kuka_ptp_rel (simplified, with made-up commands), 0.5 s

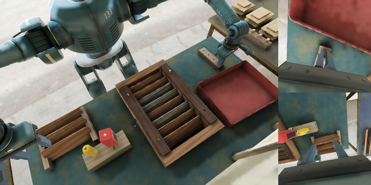R joints 134 59 -118 93 -68 100 -149, 445 -354 276, 0 0 -100, -1 -100 0, 56. L joints 93 82 -104 91 -90 79 -166, 407 511 42, 0 1 -100, 8 -100 -1, 8. Torso joints 336. Base. Camera 694 -105 743, -46 19 -87, 51 85 -8

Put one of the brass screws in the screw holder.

R: PTP_REL {A1 -0.03, A2 -0.07, A3 0.00, A4 -0.04, A5 0.01, A6 -0.01, A7 0.01}
L: PTP_REL {A1 -1.05, A2 -0.35, A3 -0.38, A4 -0.44, A5 -0.04, A6 -1.40, A7 -0.06}
L: GRIP(0.0)
